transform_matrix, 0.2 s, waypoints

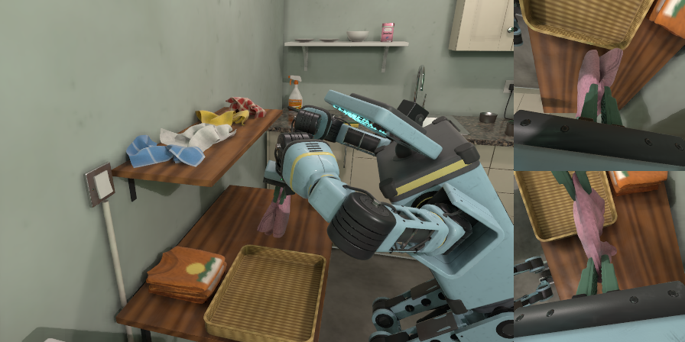R 497 54 1029, 23 34 -91, 97 -9 22, 9. L 501 166 1030, 24 -35 -91, 97 9 22, 8. Base. Camera 320 1090 1491, 24 -90 -37, -97 -26 -1
right matrix: 0.002 0.972 0.234 0.497 0.935 -0.085 0.344 0.054 0.355 0.218 -0.909 1.029; gripper: 0.009
left matrix: -0.001 0.971 0.239 0.501 0.932 0.088 -0.351 0.166 -0.362 0.223 -0.905 1.030; gripper: 0.008
base: 0.000 0.000 0.000

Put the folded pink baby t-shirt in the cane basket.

right matrix: 0.003 0.972 0.234 0.497 0.934 -0.086 0.346 0.053 0.356 0.218 -0.909 1.029; gripper: 0.007
left matrix: -0.002 0.971 0.239 0.501 0.932 0.088 -0.351 0.165 -0.361 0.222 -0.906 1.030; gripper: 0.005
base: 0.000 0.020 0.000
